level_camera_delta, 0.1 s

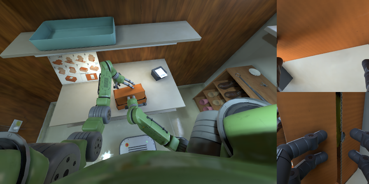R -54 650 317, -16 69 71, 15 73 -67, 33, tips 18 -1 143, 18 48 147, -18 49 146, -18 0 142. L -111 669 458, 39 92 2, -91 38 19, 126, tips 18 76 145, 18 -75 146, -18 -74 147, -18 74 147. Base. Camera 779, 0 86 51, 100 0 0

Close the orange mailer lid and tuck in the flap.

R499519501496500499501t500500501i500500499m500500500r500496502 L500500493502509500500t501498501i500501500m500501500 B500500500
